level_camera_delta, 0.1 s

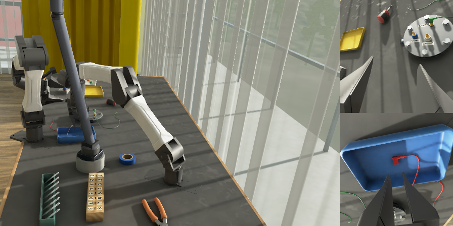R -323 647 1289, -8 99 15, -93 -2 -37, 21. L -442 571 1471, 64 55 54, 21 56 -80, 75. Camera 690, 4 39 92, 100 -10 0

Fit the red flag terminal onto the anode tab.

R501515498500500500500
